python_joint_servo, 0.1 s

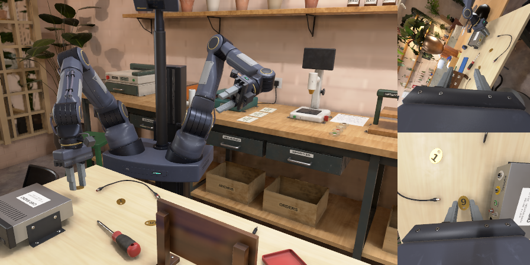R joints -18 44 2 79 -19 58 130, 549 -44 57, 9 11 -99, 98 -19 7, 28. L joints 19 -26 -35 116 50 78 9, 295 354 295, 79 -55 -26, -44 -22 -87, 50. Torso joints 484. Camera 1319 574 516, -92 -27 -30, -28 96 1
right.servo_j([-0.323, 0.775, 0.033, 1.376, -0.332, 1.014, 2.273])
right.gripper.move(0.028)
left.servo_j([0.332, -0.462, -0.611, 2.030, 0.866, 1.359, 0.156])
left.gripper.move(0.050)
torso.move(0.484)

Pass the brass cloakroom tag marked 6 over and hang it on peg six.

right.servo_j([-0.279, 0.735, 0.106, 1.425, -0.340, 0.955, 2.171])
right.gripper.move(0.026)
left.servo_j([0.264, -0.412, -0.628, 2.015, 0.875, 1.349, 0.005])
